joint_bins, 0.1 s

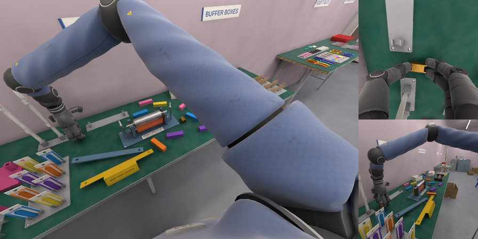R joints 109 -15 -121 73 -59 24 -9, 773 315 792, 5 2 -100, -98 -17 -5, 33, tips 0 -28 176, 15 27 177, -15 28 178. Torso joints 552. Base. Camera 133 -30 1370, 66 -26 -71, -36 -93 0

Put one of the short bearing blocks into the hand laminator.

131 129 130 129 126 130 128 31 128 128 128 128 128 128 128 128 128 128 128 128 128
